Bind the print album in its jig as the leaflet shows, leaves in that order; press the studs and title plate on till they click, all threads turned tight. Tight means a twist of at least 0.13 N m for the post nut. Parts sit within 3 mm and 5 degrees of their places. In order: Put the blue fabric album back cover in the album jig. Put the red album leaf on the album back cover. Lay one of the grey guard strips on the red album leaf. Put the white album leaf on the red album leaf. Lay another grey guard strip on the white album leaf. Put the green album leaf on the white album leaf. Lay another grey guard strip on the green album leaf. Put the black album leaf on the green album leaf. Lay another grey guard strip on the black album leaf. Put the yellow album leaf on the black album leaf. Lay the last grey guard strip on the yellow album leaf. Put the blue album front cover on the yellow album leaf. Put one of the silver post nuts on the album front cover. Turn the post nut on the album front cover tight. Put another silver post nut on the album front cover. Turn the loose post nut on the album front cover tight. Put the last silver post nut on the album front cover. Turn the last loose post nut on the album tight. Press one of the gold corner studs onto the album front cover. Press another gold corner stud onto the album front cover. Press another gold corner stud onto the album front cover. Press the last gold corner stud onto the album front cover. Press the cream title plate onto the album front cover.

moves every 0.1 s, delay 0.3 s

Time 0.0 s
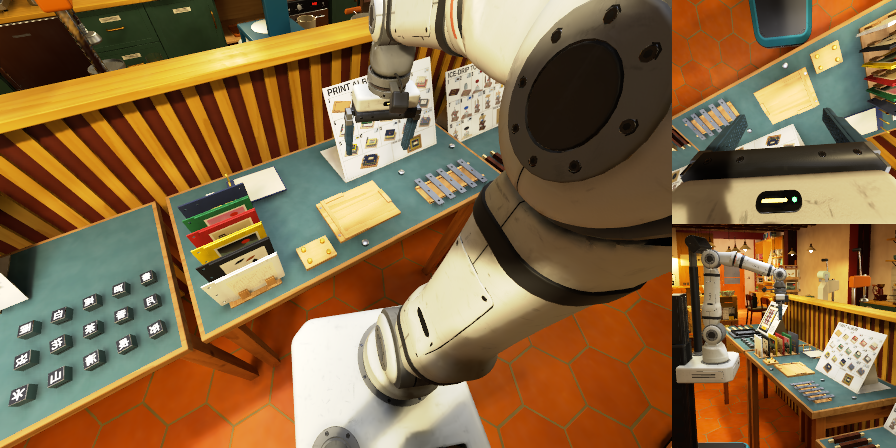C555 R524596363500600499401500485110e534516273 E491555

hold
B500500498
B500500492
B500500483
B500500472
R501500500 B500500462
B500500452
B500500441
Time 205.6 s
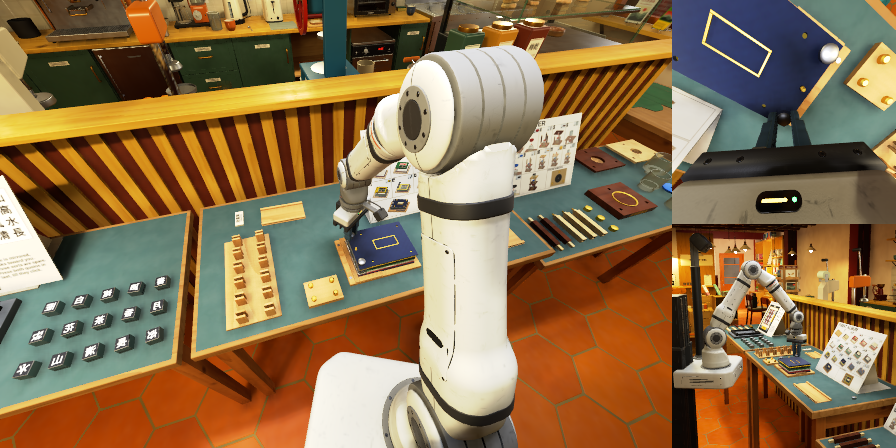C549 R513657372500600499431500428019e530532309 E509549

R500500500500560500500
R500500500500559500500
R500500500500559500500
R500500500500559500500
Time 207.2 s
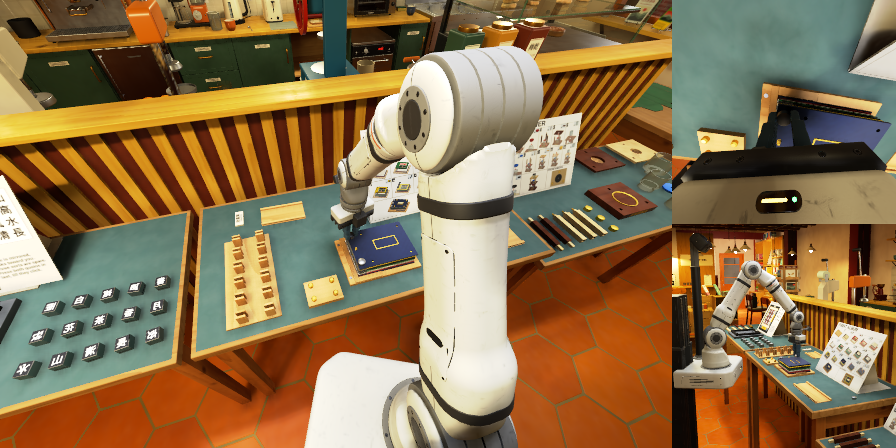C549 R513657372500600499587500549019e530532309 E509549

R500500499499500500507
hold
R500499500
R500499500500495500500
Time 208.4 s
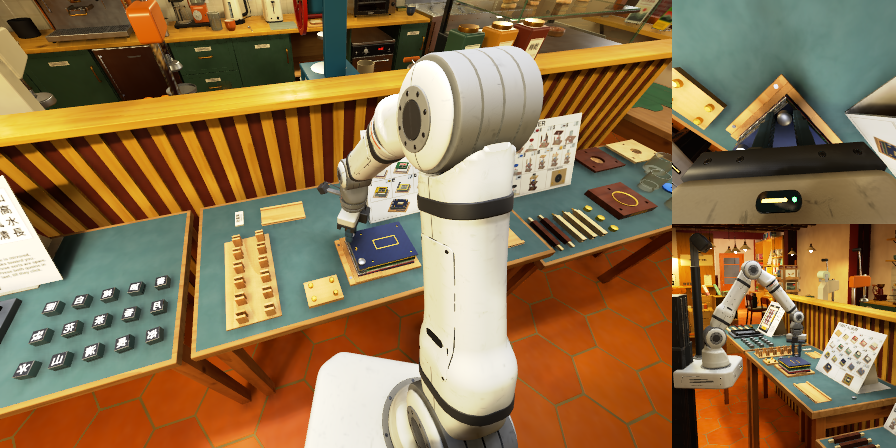C549 R513657372501600499526501597026e530532309 E509549

R500499500500441500500
R500500500499441500500
R500500500499440500500
R500500500500440500500
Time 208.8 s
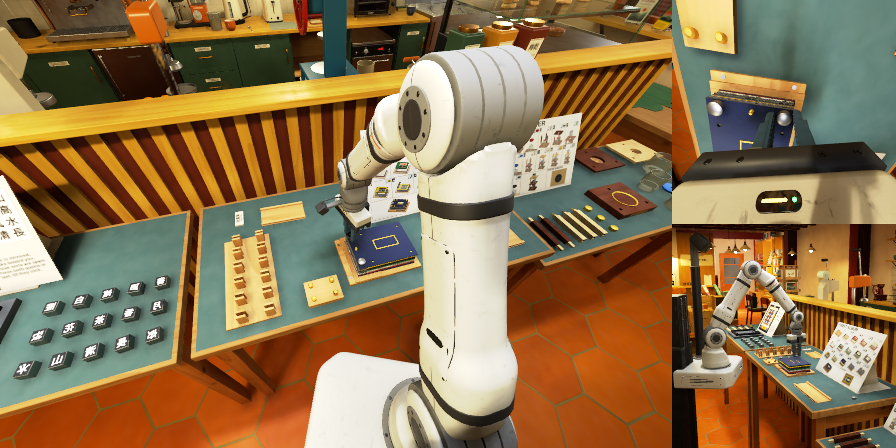C549 R513657372501600499441501580026e530532309 E509549

R501499500500441500500
R500499500500441500500
R500500500500441500500
R500500499500441500500
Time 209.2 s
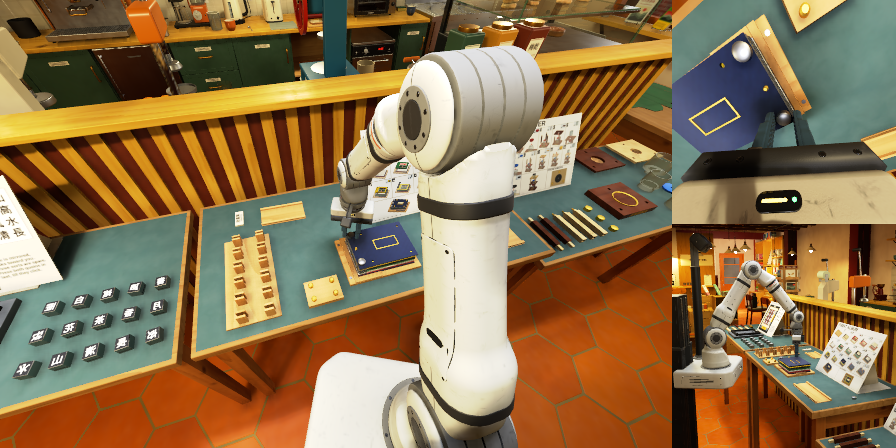C549 R513657372500600499400500503026e530532309 E509549

R500500500500441500500
R500500500500441500500
R500500500500441500500
R500500500500441500500
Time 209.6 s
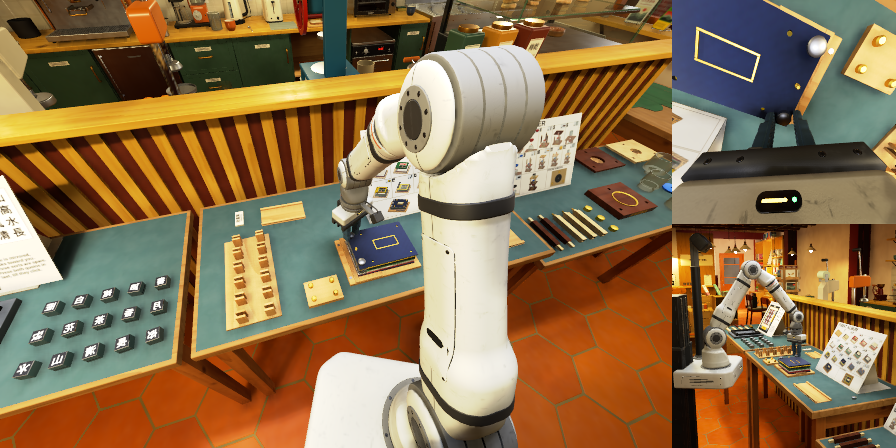C549 R513657372500600499435500424026e531532309 E509549

R500500500500441500500
R500500500500441500500
R500499500500441500500
R500499499500441500500
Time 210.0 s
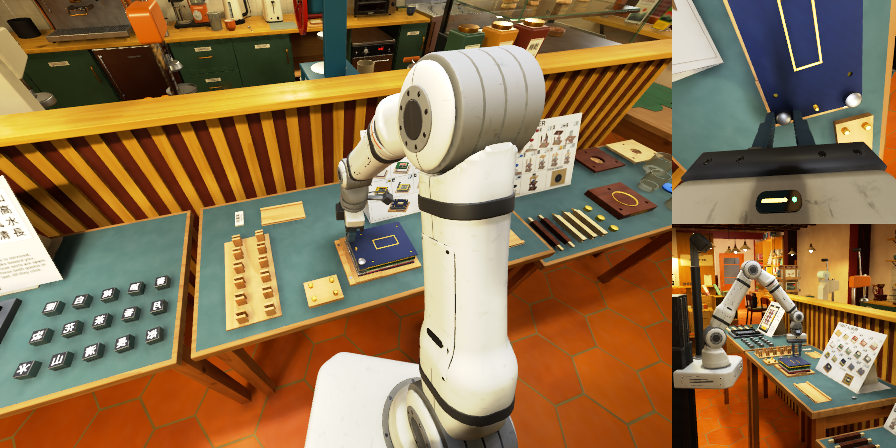C549 R513657372500600499519499402026e530532309 E509549

R500500500500441500500
R500500500500445500474
R500500500500466500500
R500500500500488500500
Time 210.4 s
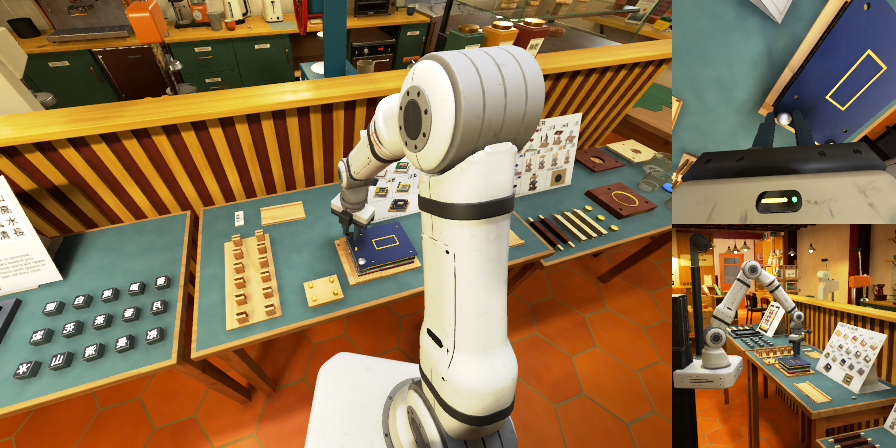C549 R513657372500600499588499453026e530532309 E509549

hold
hold
hold
R500500500500504500500
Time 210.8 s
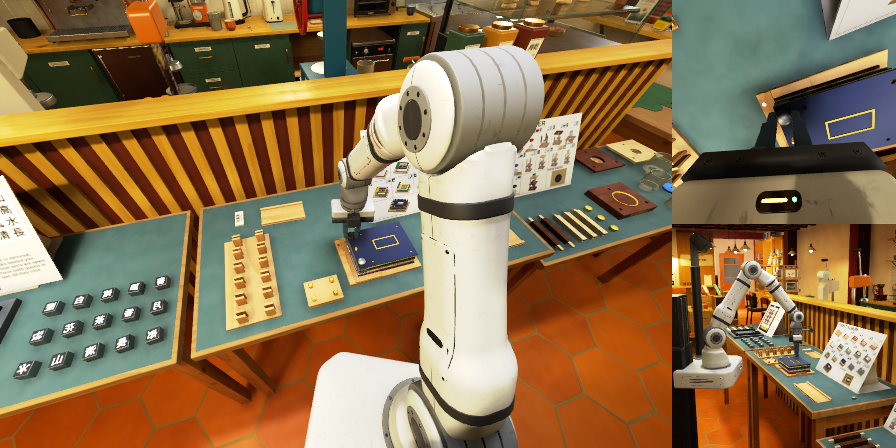C549 R513657372500600499600500504020e530532309 E509549

R500500500500525500500
R500500500500547500500
R500500500500557500500
R500500500500559500500
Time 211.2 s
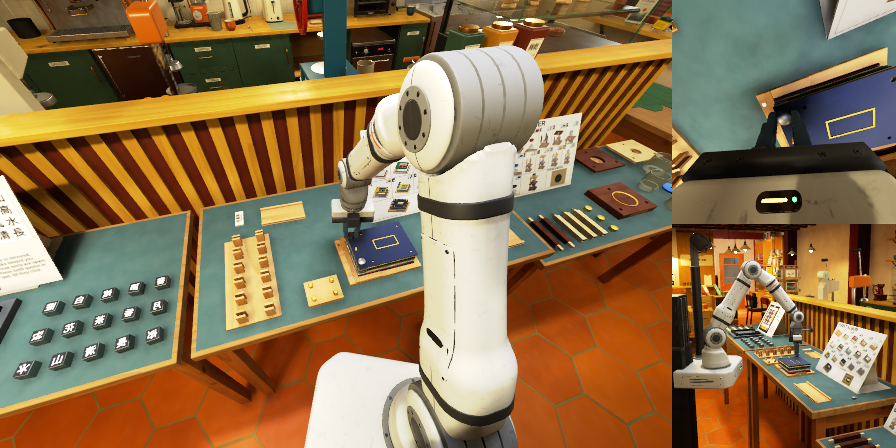C549 R513657372500600499600500497020e530532309 E509549

R500500500500559500500
R500500500500559500500
R500500500500559500500
R500500500500559500500
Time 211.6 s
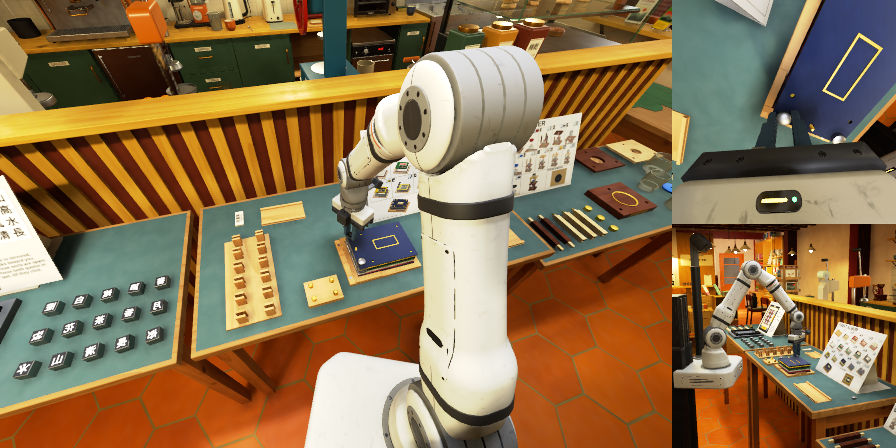C549 R513657372500600499564499423020e530532309 E509549

R500500499500559499500
R500500499500560499500
R500500499500560500500
R500500500500559500500
